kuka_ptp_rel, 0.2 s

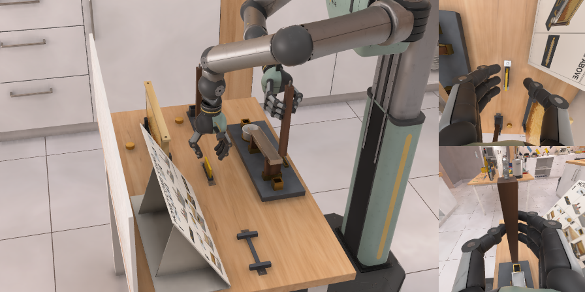R joints 37 31 -70 122 -27 -12 138, 354 178 306, 5 96 -28, 100 -5 1, 14, tips 0 -17 143, 23 15 146, 0 15 146, -23 15 146. L joints 91 17 -120 83 -60 4 -23, 555 103 132, 0 -1 -100, 100 0 0, 40, tips 0 30 145, 23 -28 146, 0 -28 146, -23 -28 146. Torso joints 851. Base. Camera 962 1574 1266, -23 -78 -59, -96 26 3

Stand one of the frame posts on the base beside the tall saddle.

R: PTP_REL {A1 -3.60, A2 -0.33, A3 -1.61, A4 -5.35, A5 2.75, A6 3.61, A7 -6.61}
R: GRIP(0.0)
L: PTP_REL {A1 -0.01, A2 -0.03, A3 -0.01, A4 -0.05, A5 0.00, A6 0.03, A7 -0.02}
L: GRIP(40.1)
